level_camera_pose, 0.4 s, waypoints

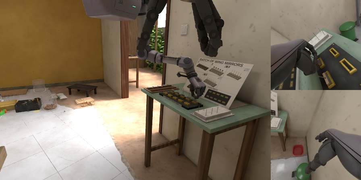R 70 10 300, 1 98 18, 99 1 -13, 96, tips 15 -12 123, 26 105 124, 5 106 125, -16 106 122, -40 102 103. L 386 354 944, 4 100 -8, -33 9 94, 0, tips 15 -40 107, 21 -51 109, 5 -45 62, -12 -44 55, -28 -40 51. Base. Camera 384, 0 30 95, 100 -1 0
R517502325501598518599501487096t500500500i500500500m500500500r500500500l500500500 L597588486504600492467509594000t500500500i500500500m500500500r500500500l500500500 B500500500

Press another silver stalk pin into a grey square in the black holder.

Lt500501500i500501500m500501501l500501501
